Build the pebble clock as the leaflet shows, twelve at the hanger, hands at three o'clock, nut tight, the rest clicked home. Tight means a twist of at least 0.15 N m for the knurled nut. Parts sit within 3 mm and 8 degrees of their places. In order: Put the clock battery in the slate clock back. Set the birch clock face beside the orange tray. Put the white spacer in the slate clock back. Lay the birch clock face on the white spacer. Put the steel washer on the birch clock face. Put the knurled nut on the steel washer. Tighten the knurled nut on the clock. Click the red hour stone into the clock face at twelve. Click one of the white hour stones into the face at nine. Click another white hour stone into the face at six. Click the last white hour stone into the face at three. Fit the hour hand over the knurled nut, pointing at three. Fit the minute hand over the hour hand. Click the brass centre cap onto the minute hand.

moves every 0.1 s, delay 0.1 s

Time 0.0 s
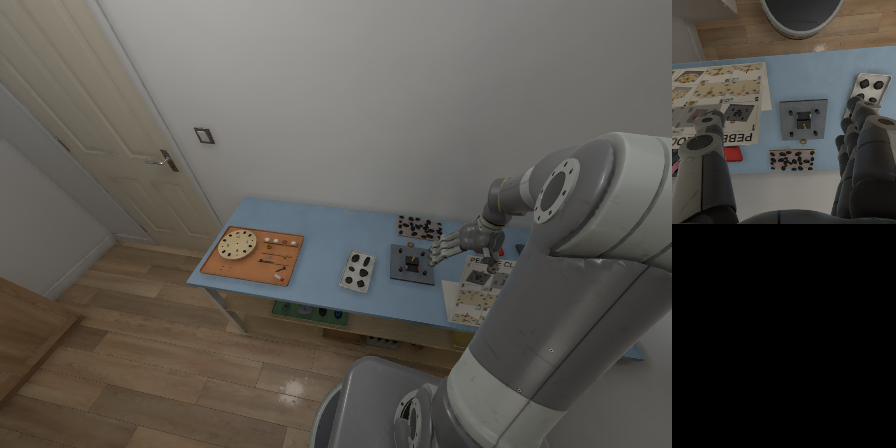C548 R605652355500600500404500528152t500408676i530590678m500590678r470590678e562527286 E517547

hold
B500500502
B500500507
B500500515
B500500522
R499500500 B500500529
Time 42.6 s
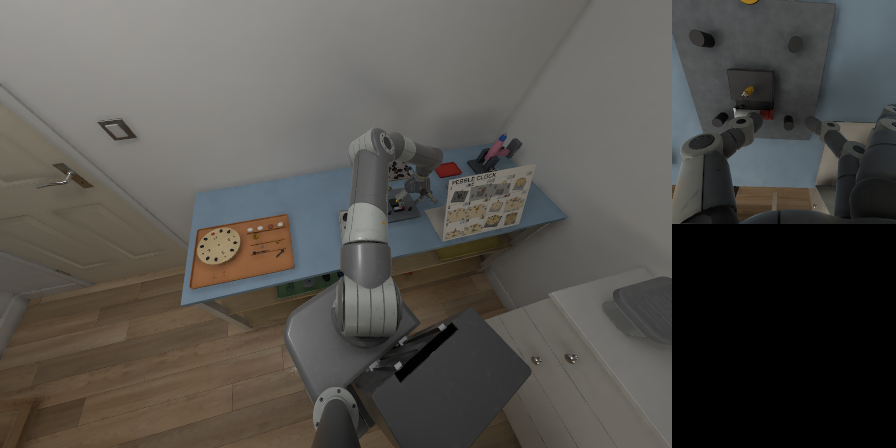C557 R594716431500600500597500523056t500459676i530623658m500538678r470622659e527597378 E466557

R500506499
R500507500
R500509500t500499501
R500509500
hold
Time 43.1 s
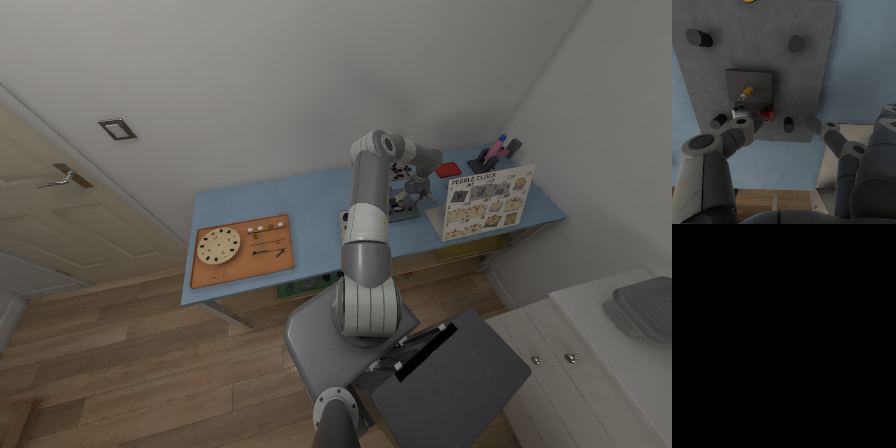C557 R594718431499600500597501523055t500460675i530623659m500538678r470622659e528599379 E466557

hold
R500504499
R500500499
R500496499t500499501
R500490500
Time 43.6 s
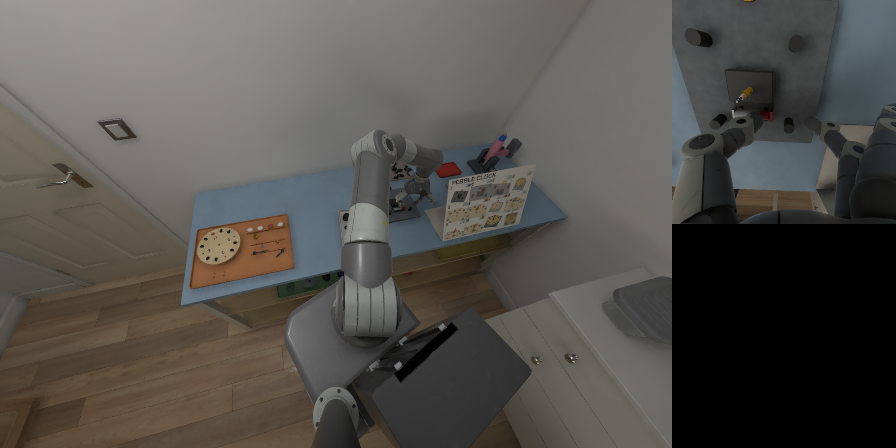C557 R594718431499600500597501523056t500460676i530623659m500538678r470622659e528598378 E466557

R500485500
R500485500t500501500
R500491500
hold
hold
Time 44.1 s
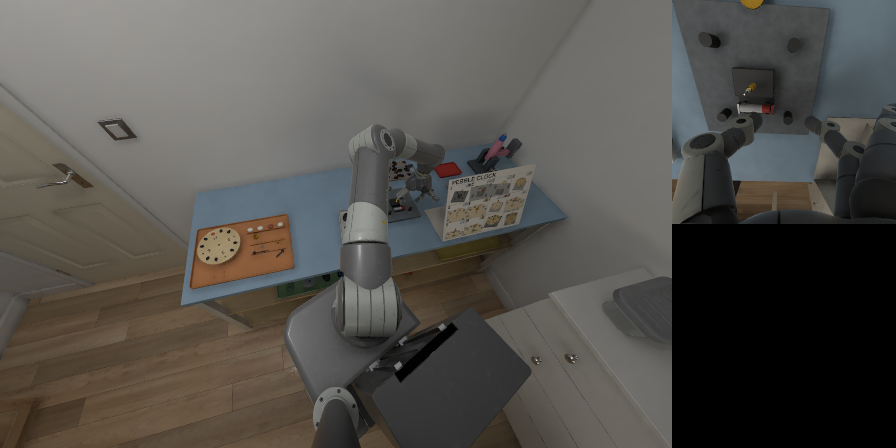C557 R594712431500600500597500523056t500459676i530623659m500538678r470622659e527594378 E466557

hold
Rt500493502m500508502
Rt500476505m500524504
Rt500459502m500535502
Rt500456498m500542498
Rt500471496m500530496
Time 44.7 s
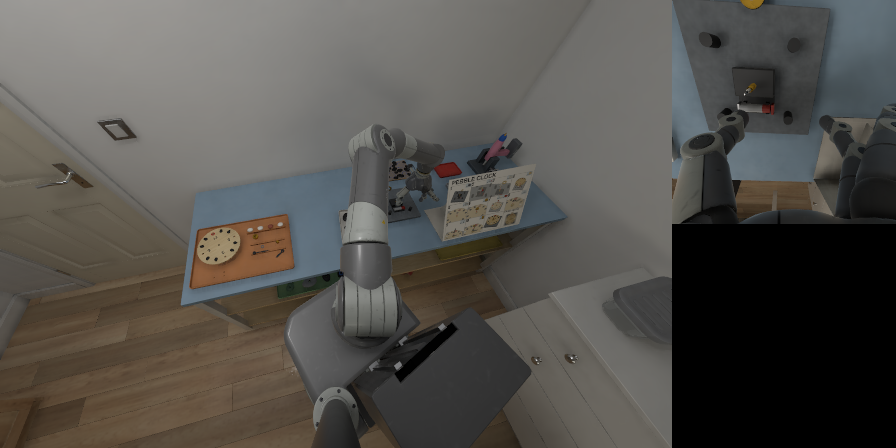C557 R594712431500600500597500523113t500431681i530623659m500567682r470622659e527594378 E466557

hold
Rt500493497
hold
R499499500t500501499i500502498m500497500r500502498
R493495498t500510499m500489500e490497500
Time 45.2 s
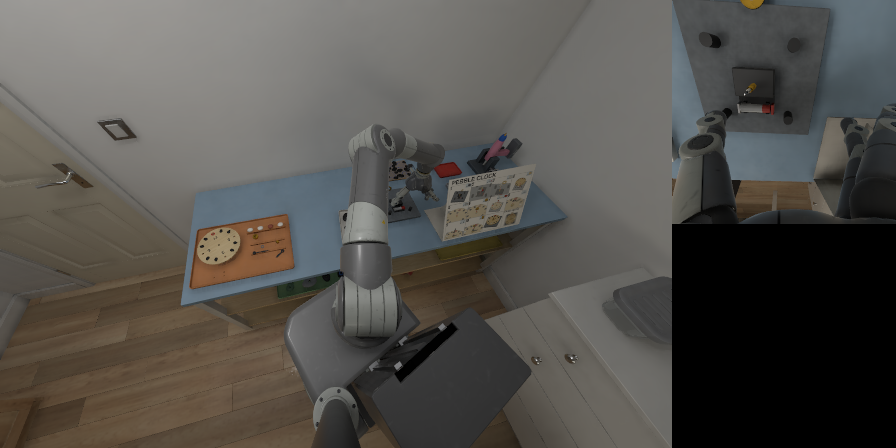C557 R594712431500600500597500523152t500408677i530623659m500590678r470622659e527594378 E466557

R484491496t500510499m500489500
R473489493t500509499m500490499r500503497
R465490490t500508499m500490499
R458492489t500507500m500489500
R454492489t500507500m500488500
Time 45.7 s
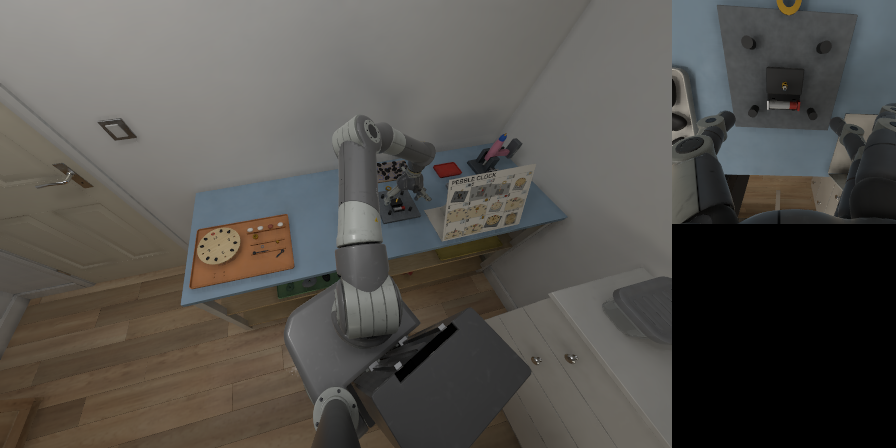C557 R581707427500600501597500523126t500423676i530622659m500572678r470621660e516587376 E466557

R453493488499501500500t500507500m500488500
R453494488t500507500m500488500
R453495489t500508499m500488500e464487487
R453495489t500508499m500488500e465489486
R453497488t500509500m500488496e467489484
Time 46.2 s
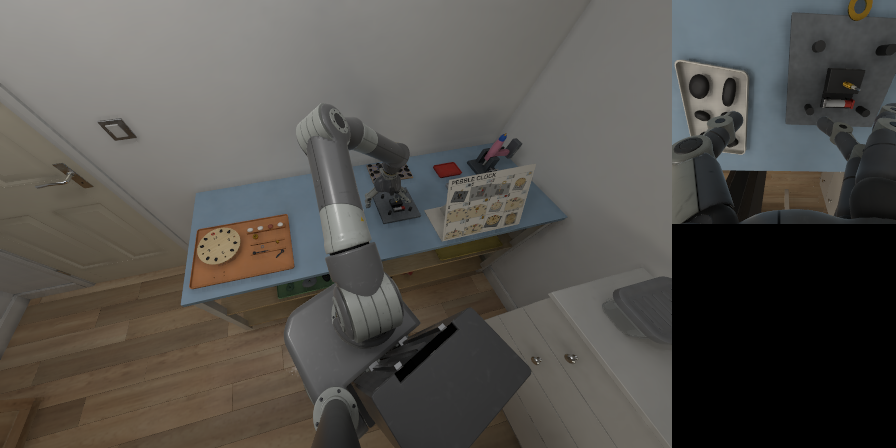C557 R555704421501600500598499522097t500433676i530622659m500554678r470621660e495577369 E466557

R453499488500501501500t500509500m500488490e468490483
R453500488t500510500m500487484
R453499488t500510500m500488487
R453500488499500500500t500510500m500489492
R453500488t500511493m500490497
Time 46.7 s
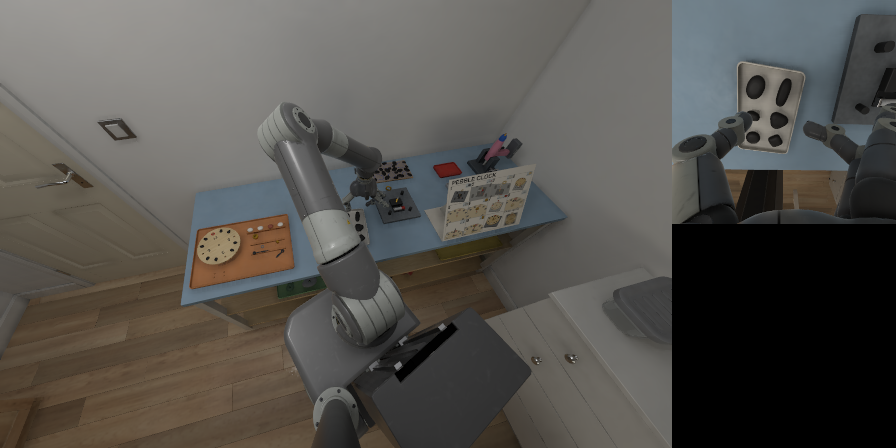C557 R531703415500600501598500521066t500445676i530622659m500534663r470621660e477571359 E466557

R453500488499501500500t500512488m500494499
R453500488t500512484m500495500
R453500488t500512488m500497500
R453500488t500509493e473500476
R453500489500501501500t500507497
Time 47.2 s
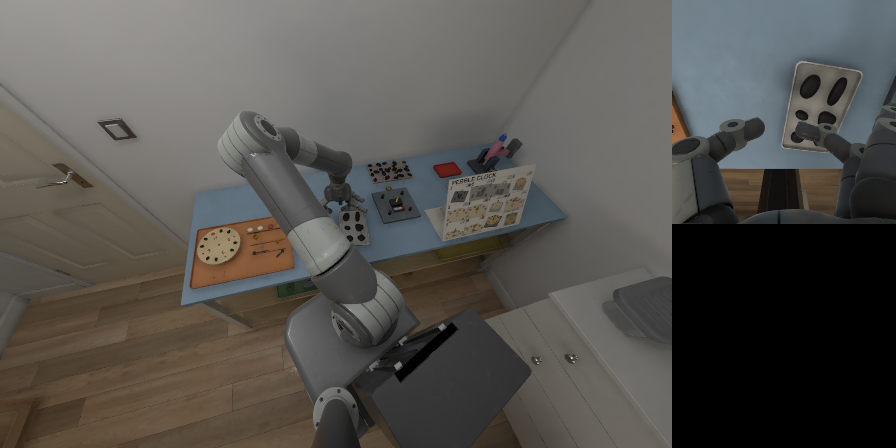C557 R502703407501600500598500520035t500466659i530622659m500524660r470621660e462568347 E466557

R452501489t500505500
R453501488t500505501
R453500488500500500500t500504500m500498499
R453500488t500505498i500500499m500494497r500501499
R453500488t500500499i500503498m500499499r500504497
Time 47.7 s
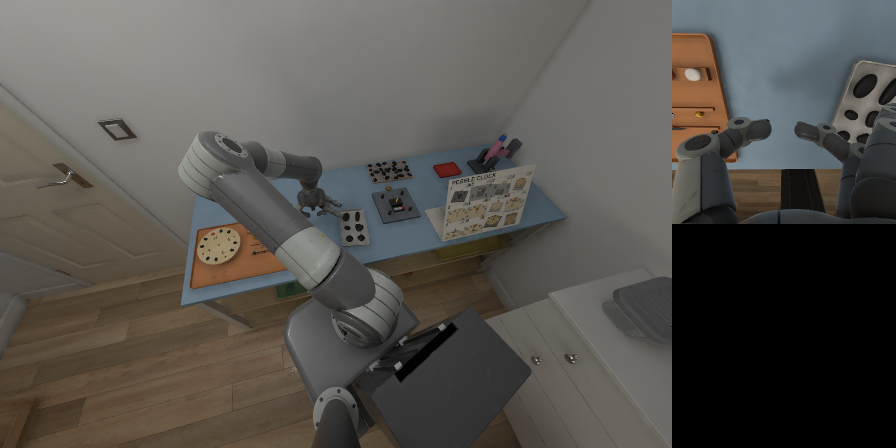C557 R475703400500600500598500518026t500473658i530622660m500523660r470621660e449569332 E466557

R453500488500501500500t500501500i500505496m500502501r500505496e481507474
R453500488t500500501i500503497r500504496e482508475
R453500488i500502498e485507477
R453500488i500501499r500502498e486508478
R453501489500500501500r500503497e487509479
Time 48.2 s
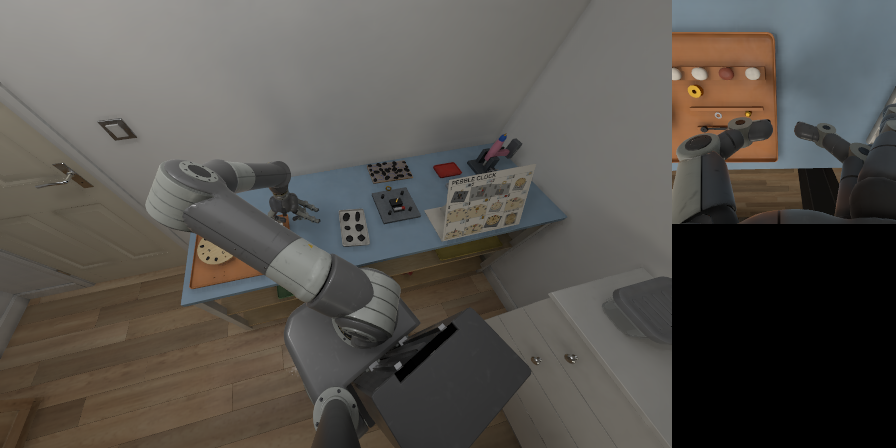C557 R451703394501600500598499517026t500474658i530623658m500523660r470622659e439572318 E466557

R453501488500501501500
R454503488r500504496
R454505489
R453506489
R453508488r500503497
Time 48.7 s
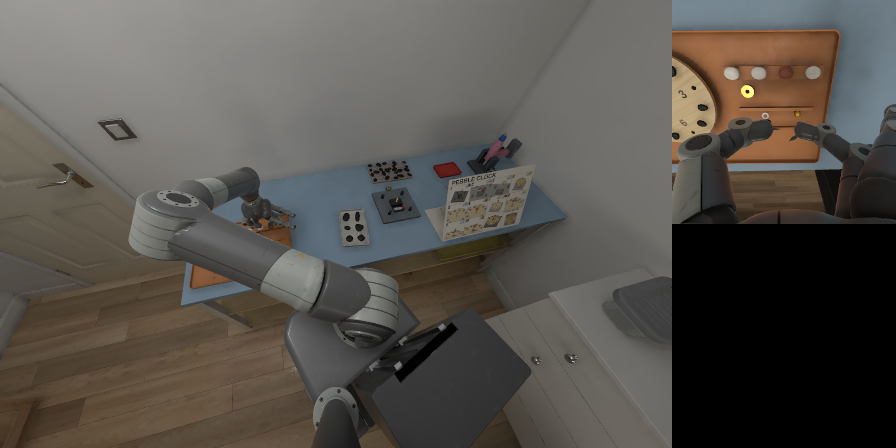C557 R422705387500600500599500516026t500474658i530624657m500523660r470622660e432578307 E466557

R454510488
R455511488500501501500
R459511490e491524492
R463511491r500503497e493521494
R468510492e495517497
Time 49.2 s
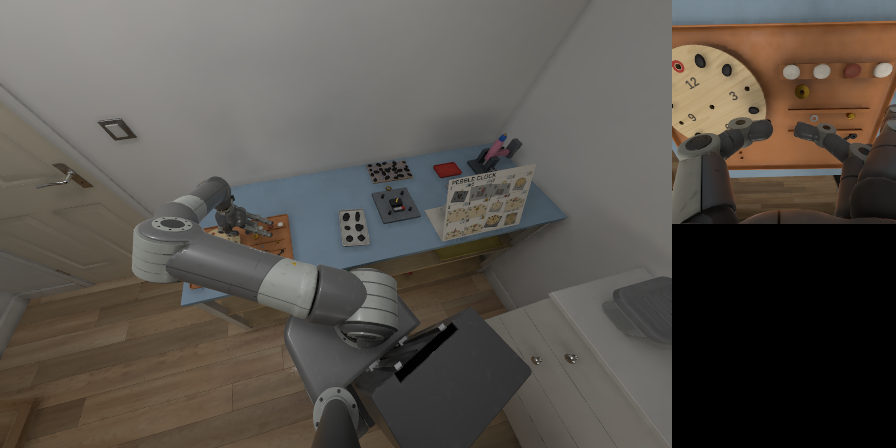C557 R398710380501600500599499515026t500474658i530624657m500523660r470620661e427590301 E466557

R474510494
R483511496r500503497
R490510497
R496505499r500503497
R499501500500500500500r500503497
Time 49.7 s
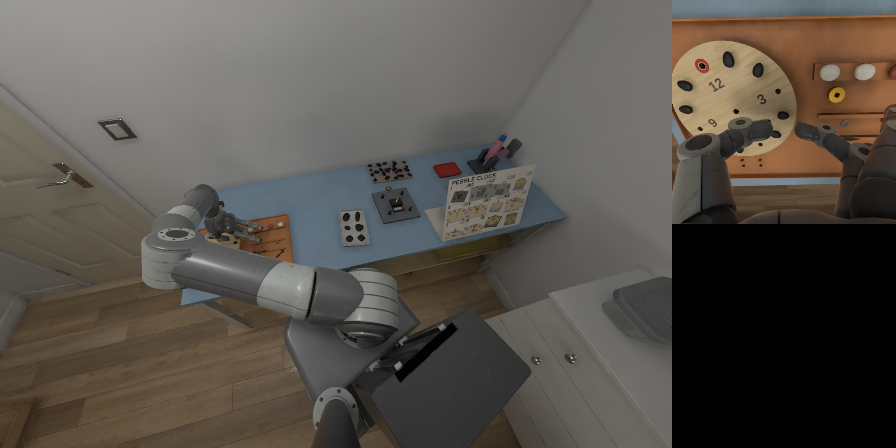C557 R387716378500600500599500516026t500474658i530624657m500523660r470618663e425598300 E466557

Rr500503497
hold
R501501500
R501504499
R502508499500501500500r500506495
R501511499500502501500
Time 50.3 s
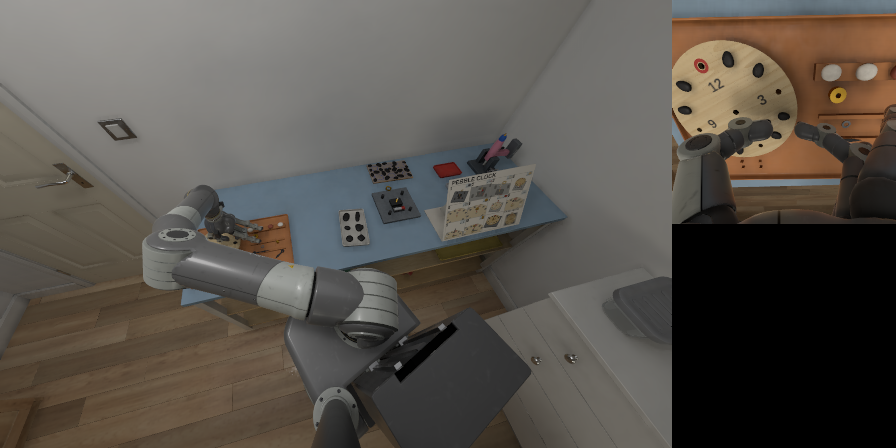C557 R387717378500600500599500515026t500474658i530624657m500523660r470616665e424599300 E466557

R501512500
R501510500r500505496
R500509500r500505496
R500507500r500505496
R500505501r500504496
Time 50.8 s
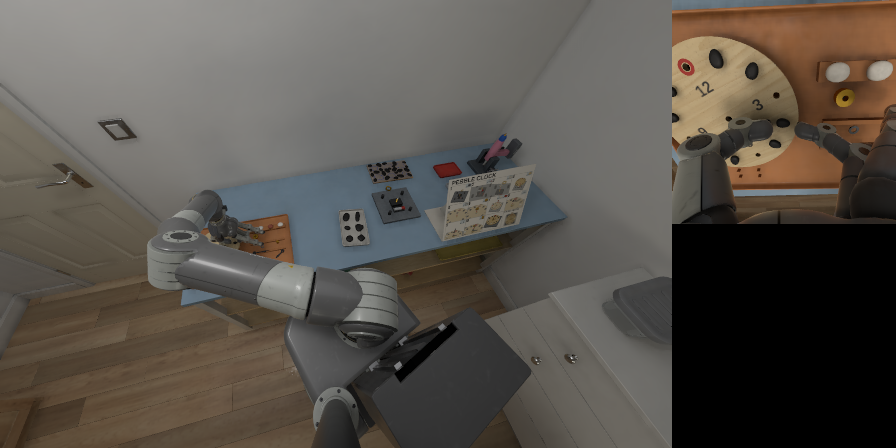C557 R387723377500600500599500514026t500474658i530624657m500523660r470621660e424602301 E466557

hold
R500500500r500503497
hold
hold
Rt500504500m500496500r500503497
Rt500505500m500495500
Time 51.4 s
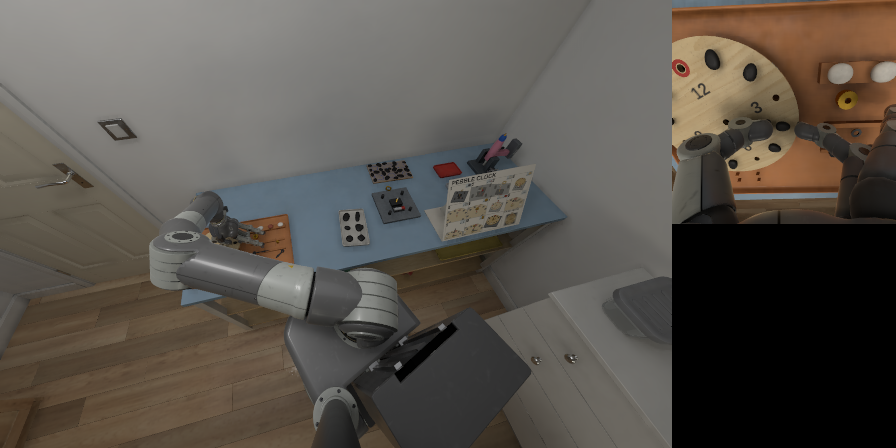C557 R387724377499600500599501514026t500474658i530624657m500523660r470622659e424603302 E466557

Rm500495500
Rt500504500m500495500
Rt500503500m500495500
Rt500503500m500495500
Rt500504500m500495500
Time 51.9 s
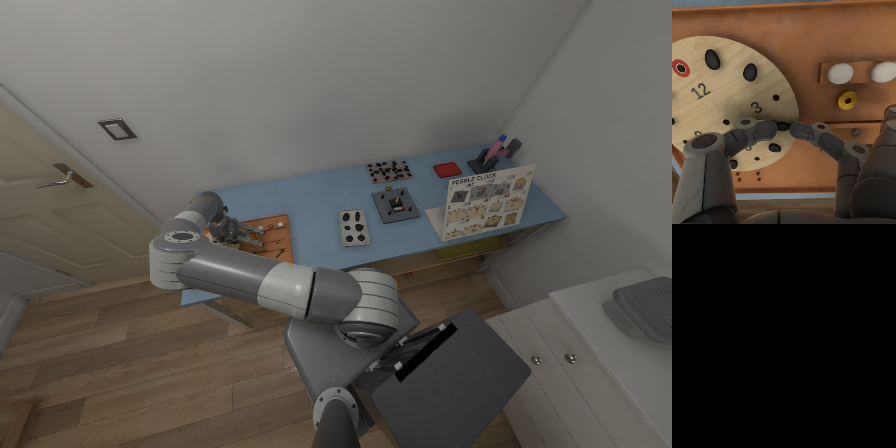C557 R387724377499600500599501514014t500479658i530624657m500517660r470621660e424603302 E466557

Rt500499500m500499500
Rt500502498i500498502m500495497r500502498
Ri500496504r500501499
Rt500504498i500495504m500494497r500501499
Ri500498502r500501499
Ri500499500m500493497r500501499
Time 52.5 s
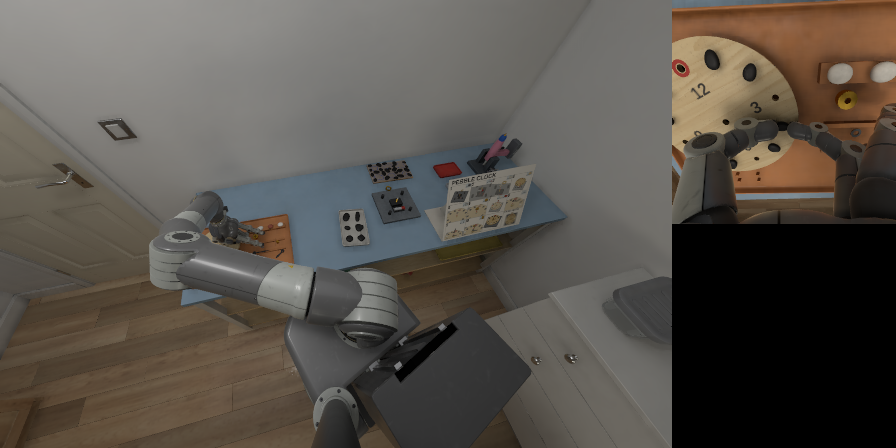C557 R387724377499600500599501514010t500481658i530622659m500514660r470620662e424603302 E466557

R500499500t500505498i500501499r500501499
R501497500499500501500m500492496r500501499
R501494500499500503500
R501491500500500505500t500506497i500502498m500490495r500501499
R501488500499500506500
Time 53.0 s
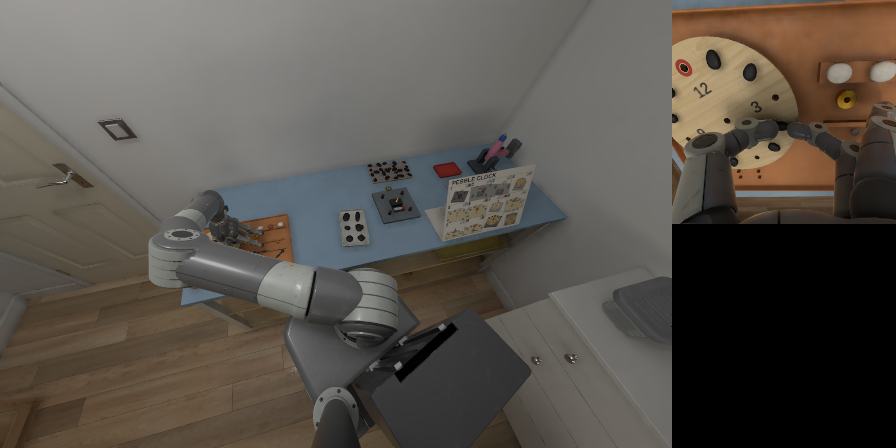C557 R387723377497600499599503514010t500481658i530616665m500514660r470616664e425601302 E466557

R501485500499500507500t500508496i500502498m500490495r500501499
R501483501499500506500
R501482500499500504500t500509494i500503497m500489494
R500484500
R500488500t500510493i500504497m500487493r500503498
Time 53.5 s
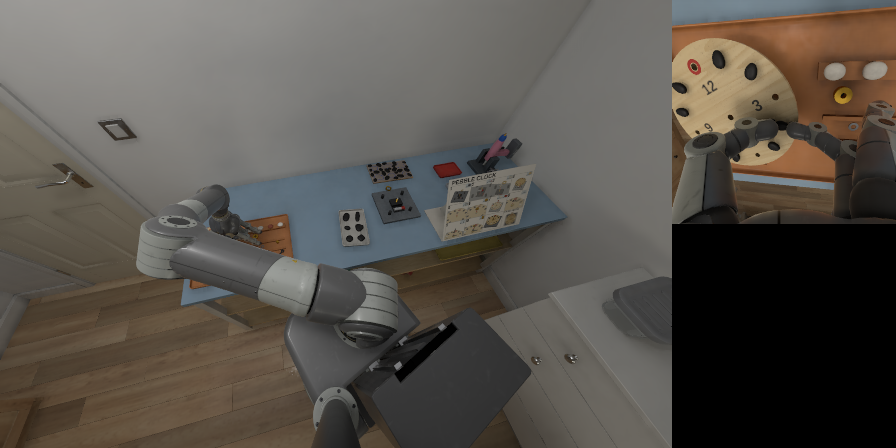C557 R387715377487599498598514514009t500481659i530612668m500513660r470613667e427591303 E466557

R500494500
R500498500500500501500t500511493i500504497m500486493r500502499
Ri500502498m500485492
Rt500512492r500499500
R500499499i500502499m500484491r500499501
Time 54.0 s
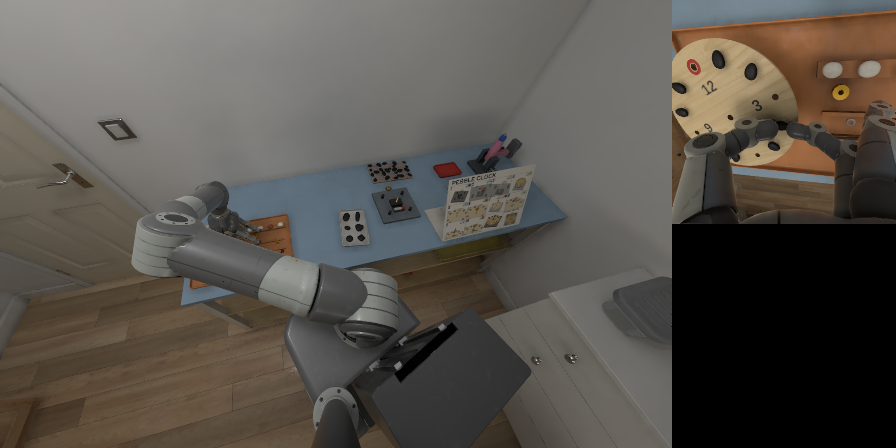C557 R387712377486599498598514513009t500481659i530611668m500513660r470614666e427588302 E466557

R498498491t500513491m500483490r500496502
R495497480i500503498r500495503e497498483
R491497470t500514491m500482490r500498501e497496475
R489498463
R488498458500500501500t500515490i500499501m500481489r500506496
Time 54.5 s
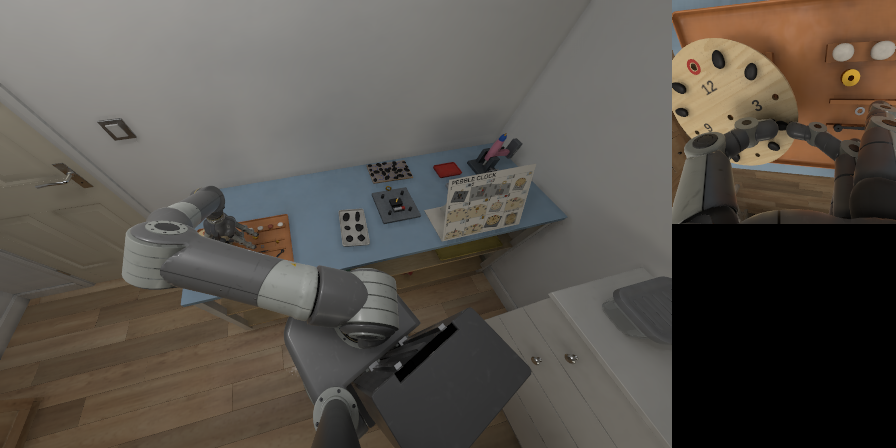C557 R385711369486599498598514513009t500481659i530613667m500513660r470605672e427587296 E466557

R488500455i500498501m500480488
R488506458
R490512463500500501500t500516489i500498501m500479487r500503498
R492514471t500517488i500495503m500478486r500501499
R494514478i500494504
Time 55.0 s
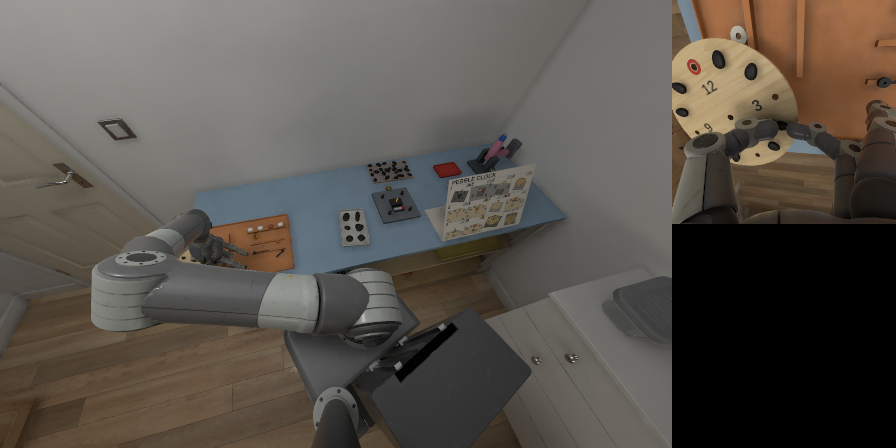C557 R379713346485599498598515513009t500481659i530610669m500513660r470608670e427584279 E466557

R496514485i500494504m500477485
R498512491499499501500
R499506496
R500501500m500477486r500504498
hold
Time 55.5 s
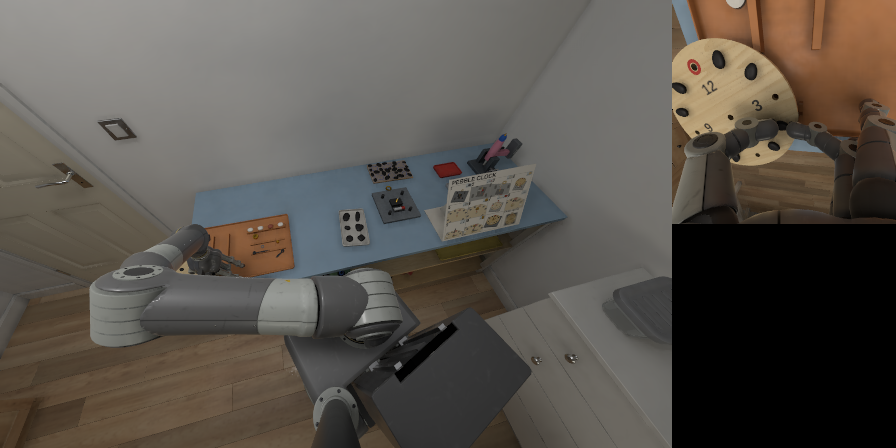C557 R377720339484599497598516514009t500481659i530603673m500513660r470604673e426587276 E466557

hold
R502497509
R505494519t500518487i500501499r500498501
R507493529e499501515
R509492535i500500499r500497501e499502520
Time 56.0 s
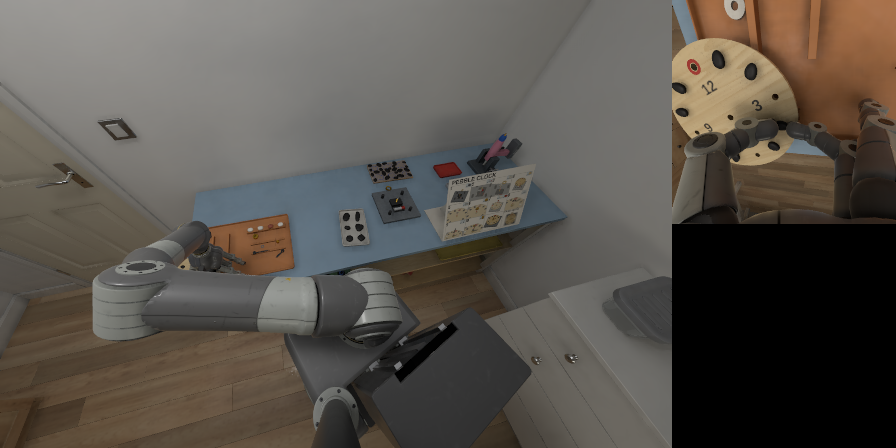C557 R377719342484599498598516514009t500481660i530603673m500513660r470608670e426587279 E466557

R510493540i500498501r500497502e500502528
R511495544i500496502r500496502e502501532
R512497546i500495502r500496502
R511499545
R510501541501501501500i500497501r500498501
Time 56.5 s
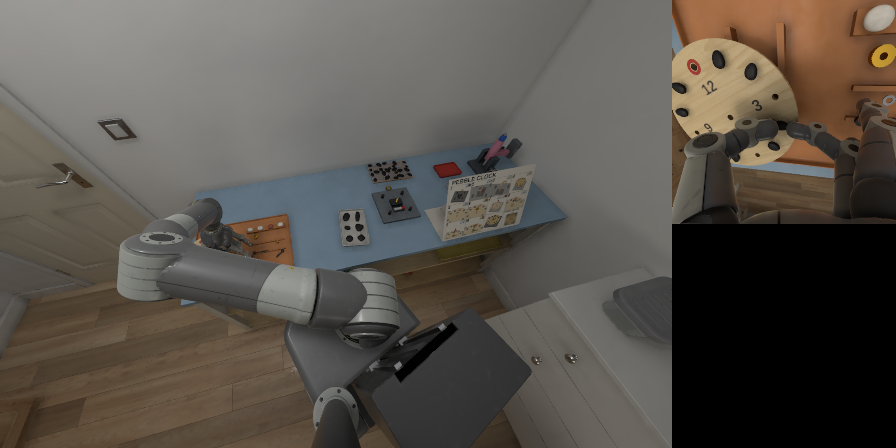C557 R382716363484599497598516514009t500481659i530600674m500513660r470602674e426589294 E466557

R510502537i500497501r500497501
R508502531
R507504526
R505507517r500497501
R503508511
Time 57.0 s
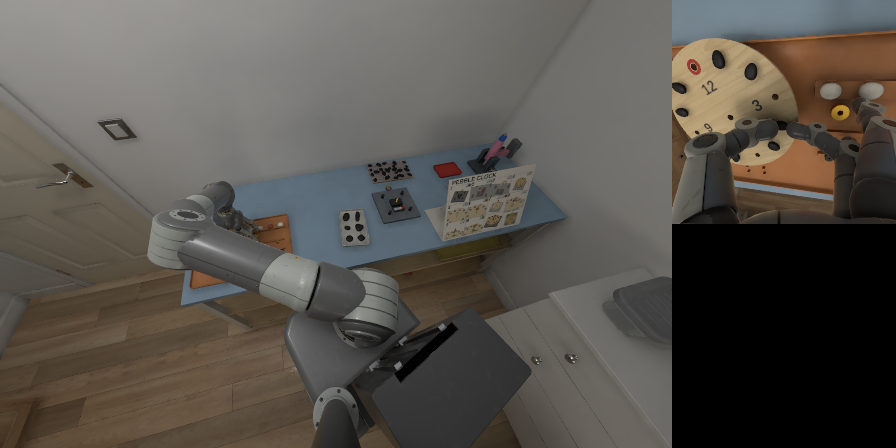C557 R387718385484599498598516513009t500481660i530595676m500513660r470597675e428595309 E466557

hold
R500502502
R500502500
hold
hold
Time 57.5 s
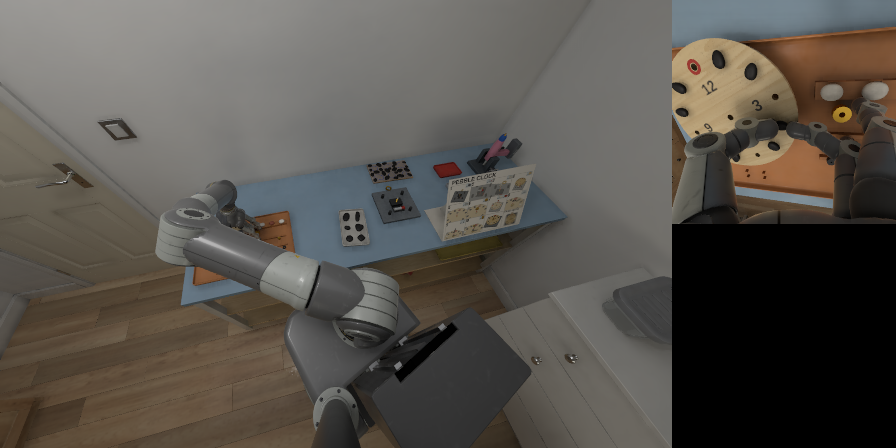C557 R388720388485599499598515513009t500481660i530595676m500513660r470595676e428597312 E466557

R498499491
R496496481
R493492472t500518486m500478487
R492491465499499501500
R490493459e496489468
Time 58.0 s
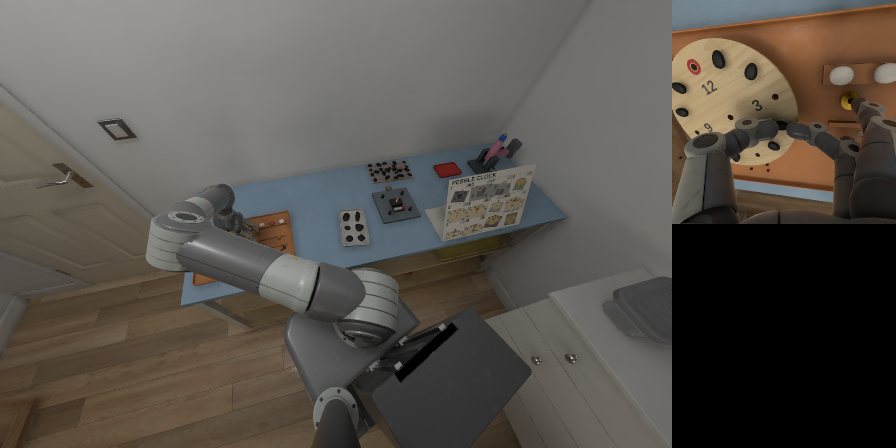C557 R387719382484599499598516513009t500481660i530595676m500513660r470595676e427593306 E466557

R489495456e496491465
R489497455
R489499456
R490501459
R491501463
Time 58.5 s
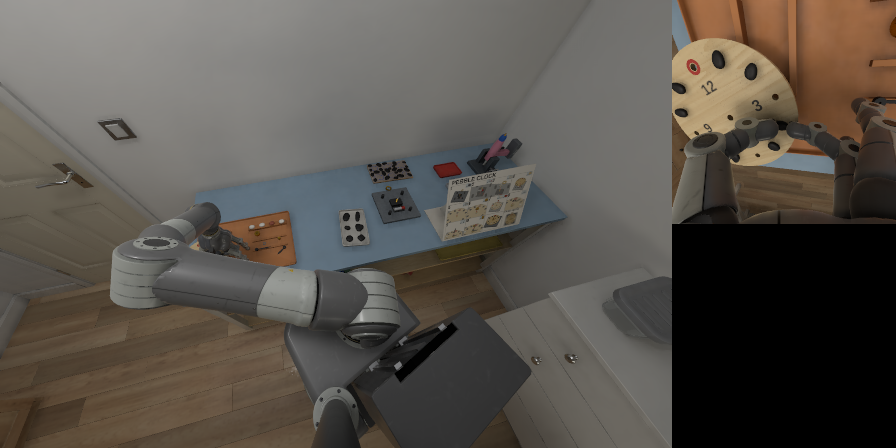C557 R382716359483599498598517514009t500481659i530595676m500513660r470595676e426587287 E466557

R493503468499499500500
R494504474
R496506483
R498507490
R499505496
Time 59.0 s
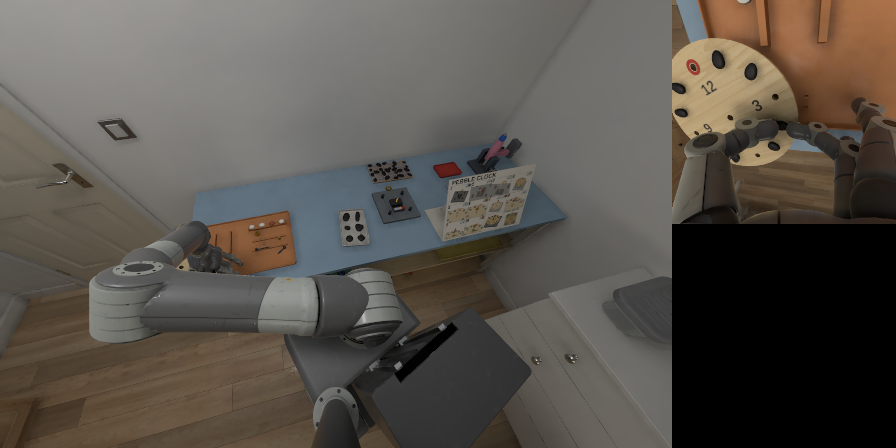C557 R377719340484599497598517514009t500481659i530595676m500513660r470595676e426586277 E466557

hold
hold
hold
R500501502500501499500
R499502504501501497500
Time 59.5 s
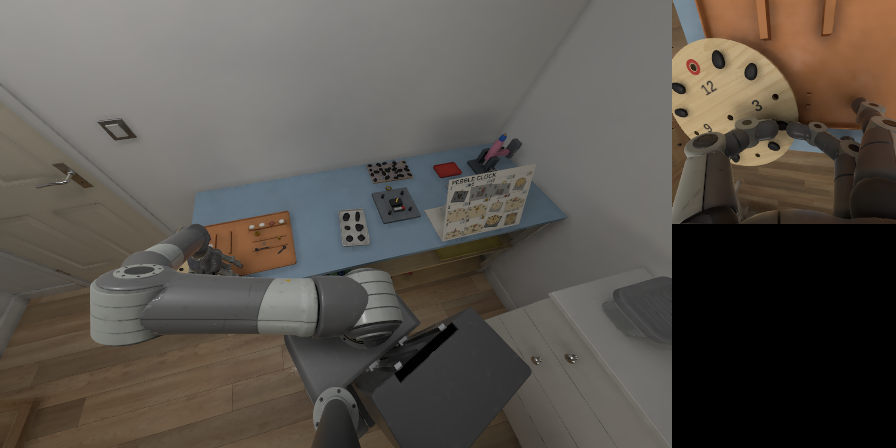C557 R377720339484599497598516514009t500481659i530595676m500513660r470595676e426587276 E466557

R498502504501500496500
R498501503501500496500
R498502503501500496500
R498502503501500496500
R498502503501500496500
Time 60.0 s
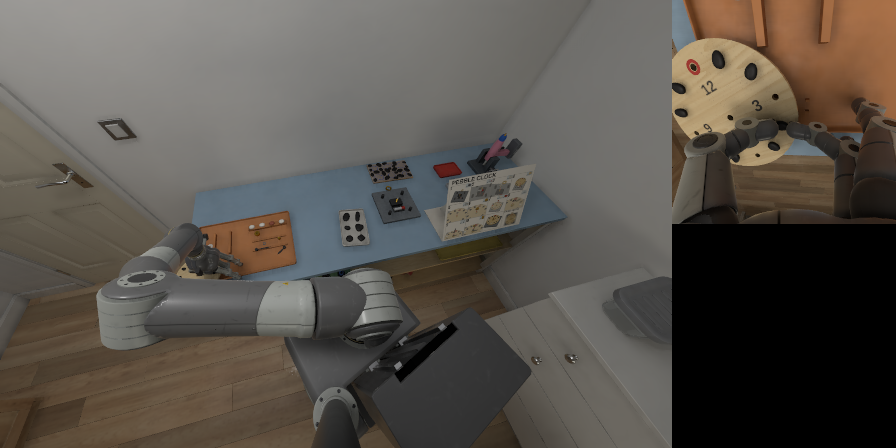C557 R376722341492600499599508514009t500481659i530595676m500513660r470595676e424593276 E466557

R498501503501500496500
R499501503501500495500
R499502503501500495500
R498503504501500496500
R499503504500501497500
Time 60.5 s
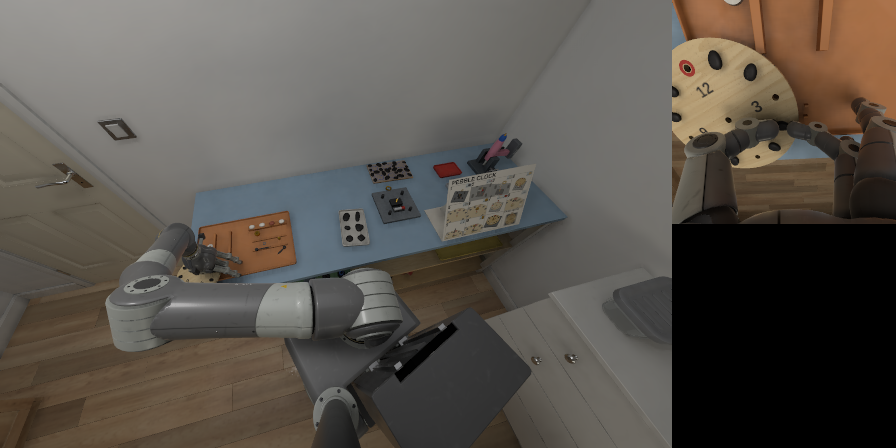C557 R375723343502600501599498514009t500482659i530595676m500514661r470595676e423599276 E466557

hold
R500500501500500500500
hold
hold
R500501500500500499500t500509494m500487494
Rt500500501m500499500
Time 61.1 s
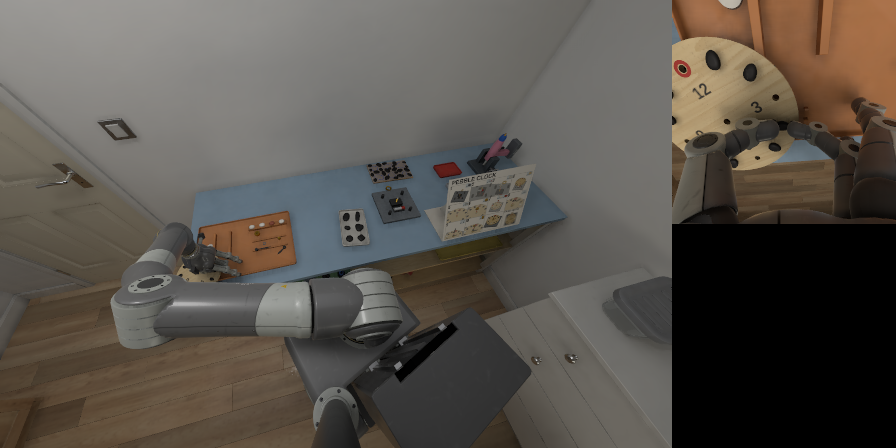C557 R375723344504600501599496513009t500482658i530595676m500514661r470595676e423601277 E466557

R500500500t500498500m500501500
Rt500497500m500503500
Rt500496499m500505499
Rt500493499i500509496m500509499r500509496
Rt500486500i500519490m500515499r500517491
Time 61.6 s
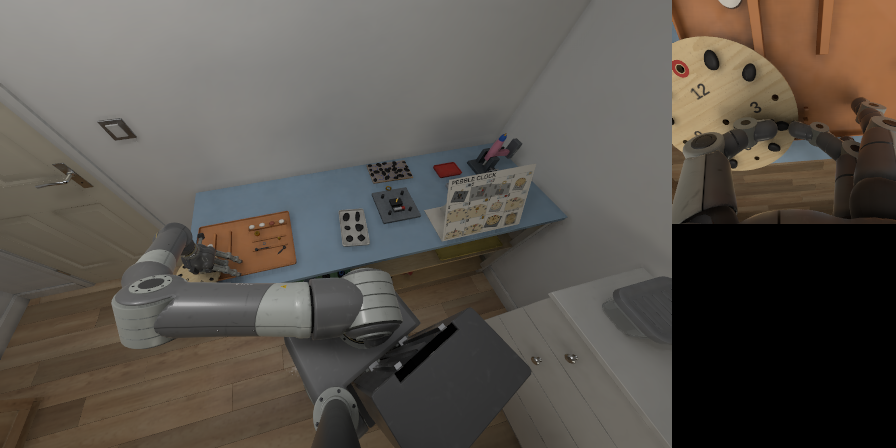C557 R375723344504600501599495513014t500479658i530595676m500516661r470595676e423602277 E466557

Rt500489501i500520488r500517490
Rt500493501i500516489m500507500r500516489
Rt500498500i500512491r500514489
Ri500509493r500511492
hold
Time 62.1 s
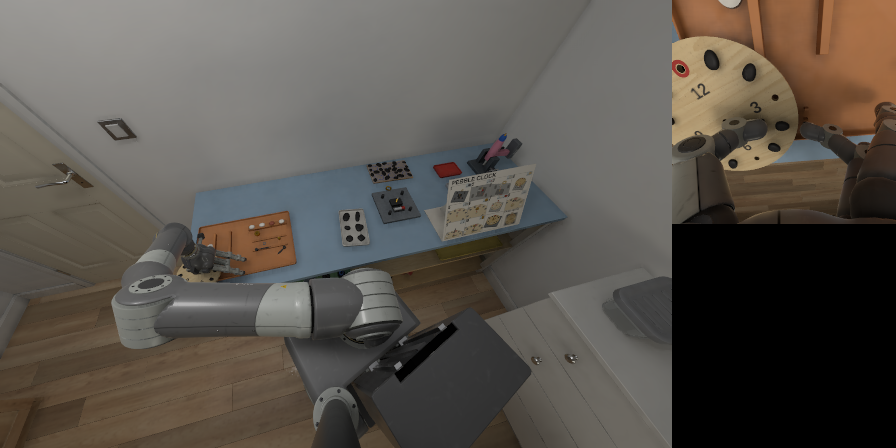C557 R375723344505600501599495513040t500467659i530617663m500530661r470615664e423602277 E466557

R500495500r500503498
R500486500i500501499
R500478500i500501499
R500475500
R501481500
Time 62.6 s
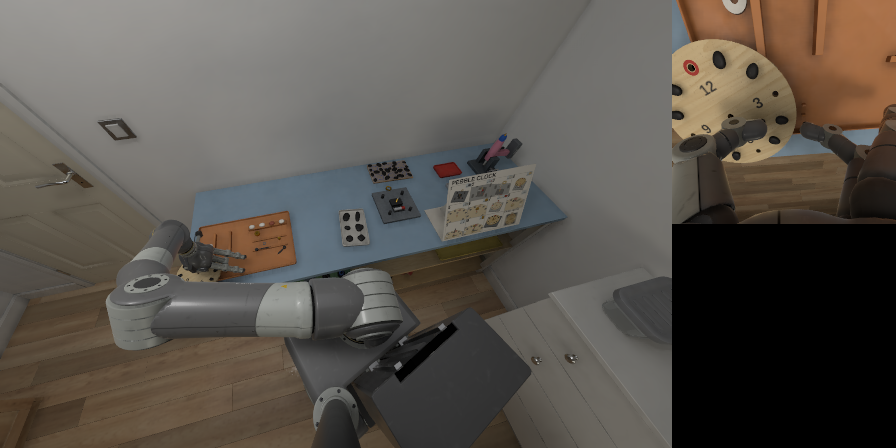C557 R375718344504600501599496513040t500467658i530624658m500530661r470624658e423598276 E466557

R500492500r500501499
R500499500
hold
hold
R497498508501498500500t500494503m500508505
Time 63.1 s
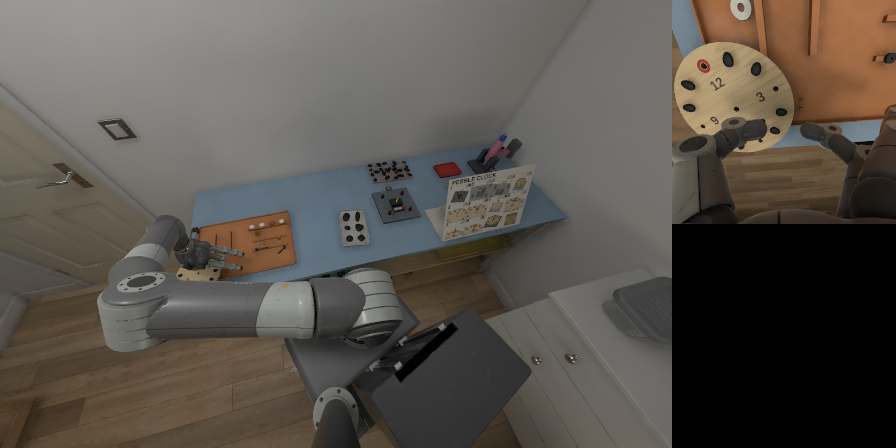C557 R375713344504600501599495513040t500467658i530625657m500530661r470623658e424594275 E466557

R494496518503496499500t500490511m500516518
R492495525505493498500t500485516m500516516r500502498
R490495529506489497500t500488513e497514512
R489496531507488497500m500503502
R489499530508488498500
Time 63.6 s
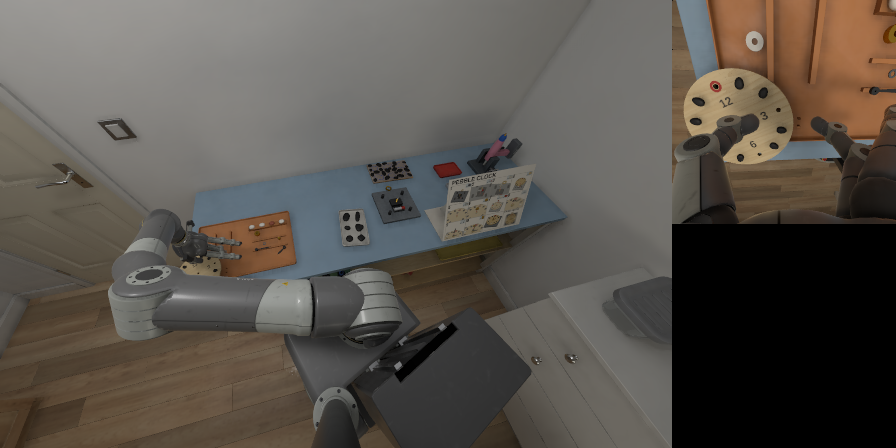C557 R372711352506600507597492522069t500455671i530625657m500547677r470623658e423598280 E466557

R489500531509488499500
R490502529508488499500t500500499
R491503527506490499500
R492505523505493500500
R495507516
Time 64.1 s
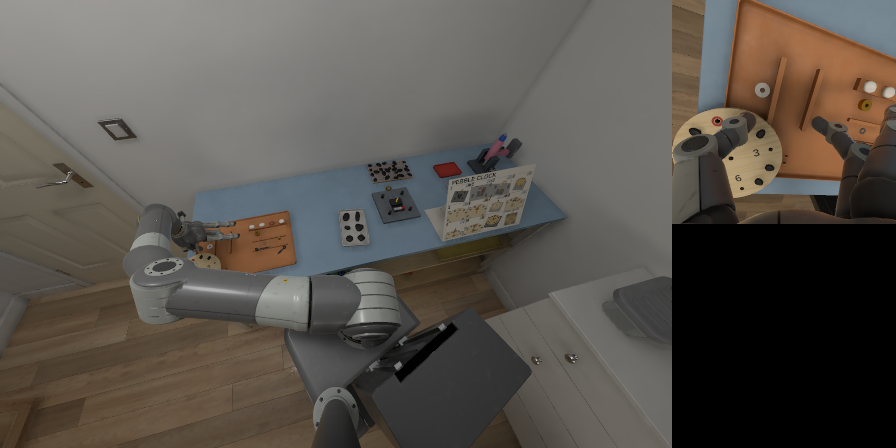C557 R365711371508597524588483543075t500450676i530625657m500548678r470623659e422606288 E466557

R498509508501499500500
R499506503501499500500
R500503500
hold
hold
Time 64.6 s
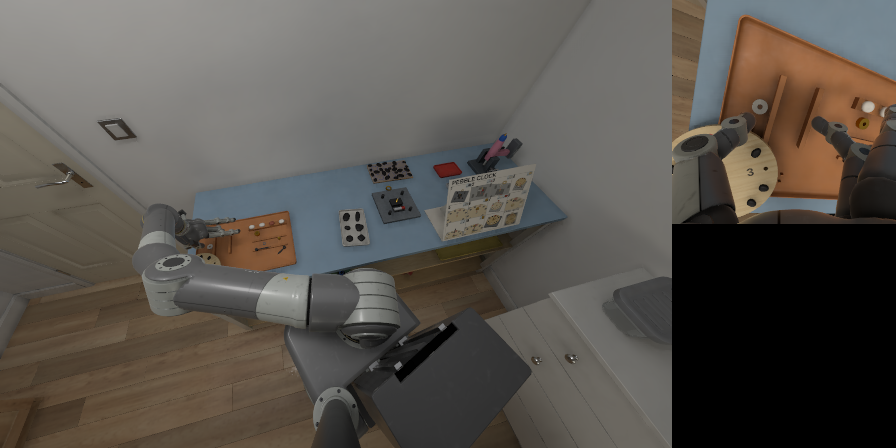C557 R364715375507596527587481546075t500450675i530625657m500548678r470623659e422610291 E466557

R500503507499493503500
R500507514498486504500
R501512514498486504500
R500515510498489504500
R500515505499494502500
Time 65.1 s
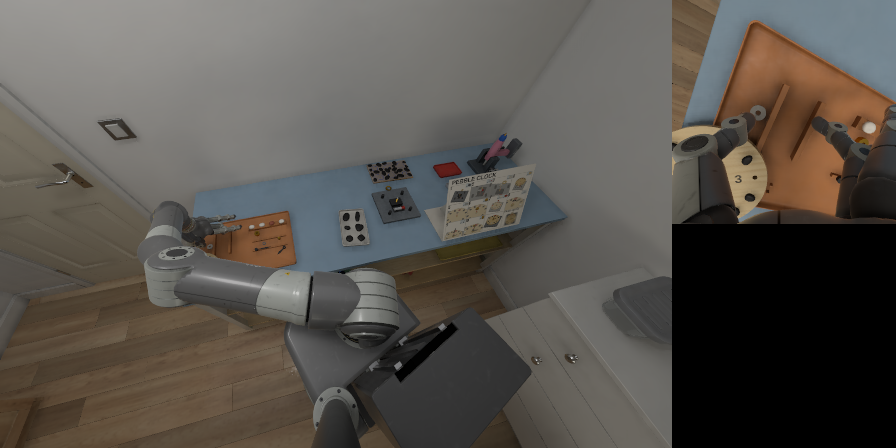C557 R363718380498597525579486559076t500449675i530625657m500548678r470623659e423607295 E466557

R500512502
R500507500
hold
hold
hold
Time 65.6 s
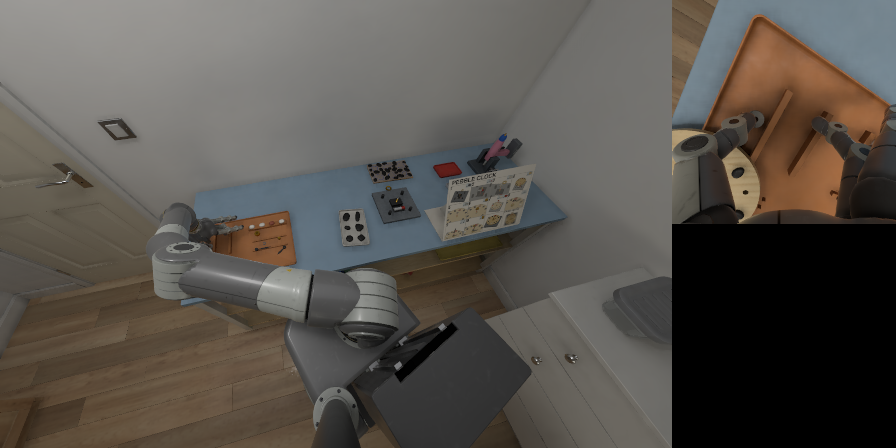C557 R363723381495597524576488564075t500450675i530625657m500548678r470623659e423609298 E466557

hold
Rt500499501
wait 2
R500501500
R500501501
R499501502
R498502504
R497501507500500500500
